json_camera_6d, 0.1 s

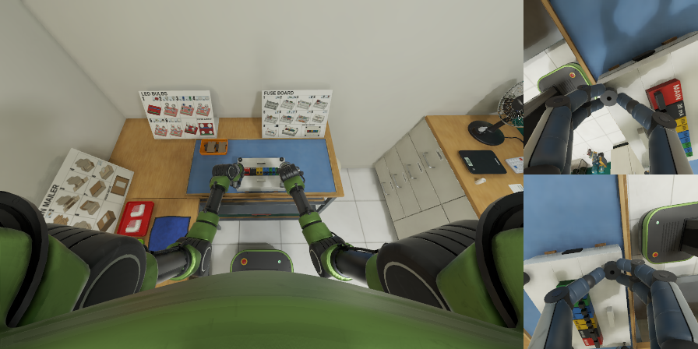R 117 39 1018, 0 45 89, -4 89 -45, 14, tips 0 -16 144, 12 16 145, -12 14 146. L -125 41 1018, 0 46 89, 51 -77 39, 15, tips 0 16 144, 12 -16 146, -12 -16 146. Base. Head 0 63. Camera 1027, 0 -45 -89
{"right": {"position": [0.117, 0.039, 1.018], "rotation": [0.999, 0.040, -0.018, -0.044, 0.890, -0.454], "gripper": 0.014, "thumb": [0.000, -0.016, 0.144], "index": [0.012, 0.016, 0.145], "middle": [-0.012, 0.014, 0.146]}, "left": {"position": [-0.125, 0.041, 1.018], "rotation": [-0.861, -0.453, 0.231, 0.508, -0.766, 0.395], "gripper": 0.015, "thumb": [0.000, 0.016, 0.144], "index": [0.012, -0.016, 0.146], "middle": [-0.012, -0.016, 0.146]}, "base": [0.000, 0.000, 0.000], "head": [0.001, 1.098]}

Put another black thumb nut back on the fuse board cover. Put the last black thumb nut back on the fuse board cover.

{"right": {"position": [0.118, 0.040, 1.021], "rotation": [0.999, 0.040, -0.018, -0.044, 0.890, -0.454], "gripper": 0.000, "thumb": [0.000, -0.001, 0.138], "index": [0.012, 0.001, 0.139], "middle": [-0.012, 0.003, 0.141]}, "left": {"position": [-0.125, 0.042, 1.022], "rotation": [-0.861, -0.453, 0.231, 0.508, -0.766, 0.395], "gripper": 0.000, "thumb": [0.000, 0.003, 0.139], "index": [0.012, -0.003, 0.141], "middle": [-0.012, -0.005, 0.142]}, "base": [0.000, 0.000, 0.000], "head": [0.002, 1.097]}
